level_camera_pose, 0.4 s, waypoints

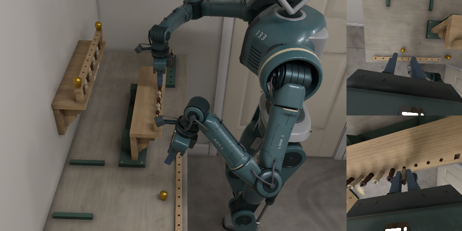R -36 884 1262, 0 100 0, 3 0 100, 14. L 6 870 841, -35 94 6, 20 1 98, 36. Base. Camera 1094, 1 64 77, 100 -2 0
R491721565500600500503500600014 L501718460465594506520501598036 B500500500

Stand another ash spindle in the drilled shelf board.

R491722565500600500502500600000
